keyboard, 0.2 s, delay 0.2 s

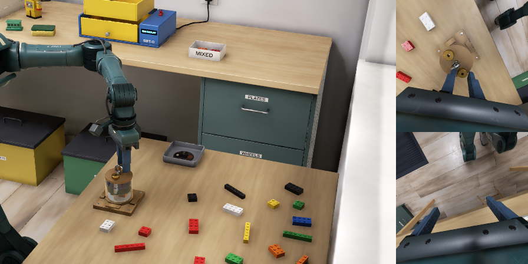R -515 781 1093, 0 100 0, 43 0 90, 110. L -162 840 1397, 1 100 0, -45 0 89, 28. Base. Camera 946, 2 46 89, 100 -5 0

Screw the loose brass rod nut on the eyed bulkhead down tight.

L> a2 q25 z8
